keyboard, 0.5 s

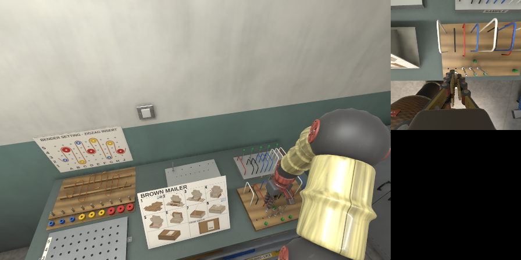R 357 862 434, 0 100 0, 97 0 26, 4. Base. Camera 1898, 0 67 74, 100 0 0

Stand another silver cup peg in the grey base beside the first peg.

> a24 r24 w101 x4
